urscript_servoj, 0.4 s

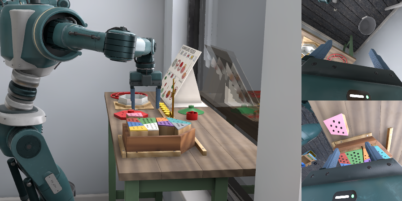R joints 77 81 -85 132 -97 85 -16, 322 -314 963, 1 0 -100, 92 -39 1, 76. L joints 39 108 -31 112 106 -94 12, 305 484 1105, 0 0 -100, 0 100 0, 110. Torso joints 436. Base. Camera -463 -1706 1305, 49 85 -20, 87 -50 1
servoj([1.3415, 1.4193, -1.4841, 2.2988, -1.6956, 1.4841, -0.2828]) # right
rq_move(79) # right
servoj([0.6868, 1.8851, -0.5407, 1.9538, 1.8580, -1.6352, 0.2098]) # left
rq_move(0) # left
set_torso([0.436])
set_base([0.000, 0.000, 0.0000])

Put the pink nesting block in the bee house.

servoj([1.3532, 1.2291, -1.5167, 2.3457, -1.7215, 1.5219, -0.0734]) # right
servoj([0.6876, 1.8856, -0.5426, 1.9541, 1.8584, -1.6336, 0.2094]) # left
set_base([0.000, 0.000, -0.0002])
